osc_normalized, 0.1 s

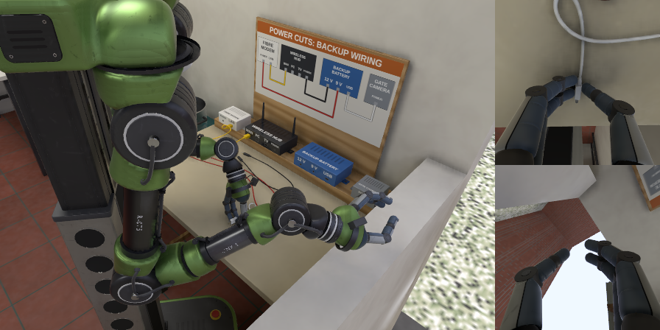R 530 -202 324, 93 35 -7, -27 81 53, 22, tips 0 -20 146, 12 19 147, -12 19 147. L 238 121 18, -8 -7 -99, 50 -87 2, 6, tips 0 14 146, 12 -8 147, -12 -11 147. Base. Camera 141 -699 865, 13 79 -61, 99 -15 2

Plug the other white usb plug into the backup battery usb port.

[0.000, 0.000, 0.000, 0.000, 0.000, 0.000, 0.65, 0.000, 0.000, 0.000, 0.000, 0.000, 0.000, 0.000, 0.000, 0.000, 0.000, 0.000, 0.000, 0.000, 0.000, 0.000, 1.00, 0.000, -0.022, -0.010, 0.000, 0.014, -0.007, 0.000, 0.019, -0.006, 0.000, 0.000, 0.000]
